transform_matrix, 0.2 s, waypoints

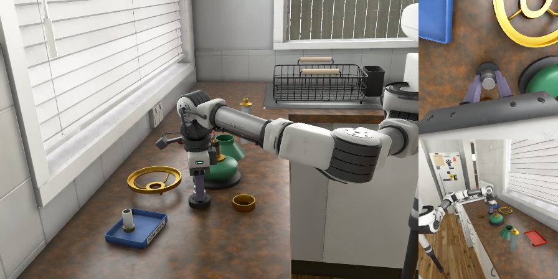R 758 147 37, 0 -1 -100, 27 -96 1, 31. Base. Camera 573 1006 513, 16 -92 -36, -99 -16 -4
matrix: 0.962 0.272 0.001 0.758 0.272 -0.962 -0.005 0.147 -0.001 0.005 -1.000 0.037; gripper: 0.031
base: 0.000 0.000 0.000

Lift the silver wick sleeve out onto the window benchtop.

matrix: 0.962 0.273 0.002 0.758 0.273 -0.962 -0.005 0.147 0.000 0.005 -1.000 0.036; gripper: 0.044
